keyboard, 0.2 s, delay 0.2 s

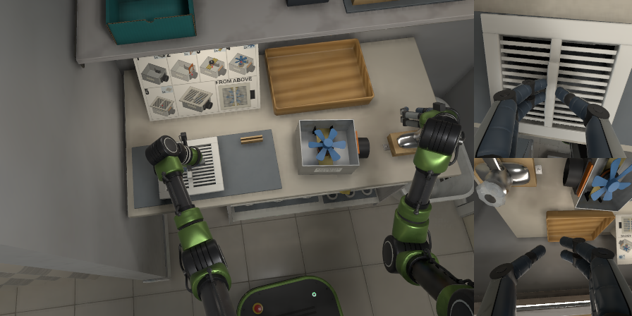R 497 976 489, -13 79 60, -98 0 -22, 22, tips 0 -20 145, 12 19 146, -12 19 146. L -182 1236 418, -10 99 11, 99 8 14, 11, tips 0 11 144, 12 -17 146, -12 -16 146. Base. Camera 2099, -1 94 34, 100 1 0

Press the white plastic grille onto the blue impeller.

L> d32 r23 w5 x11 index 0 1 0
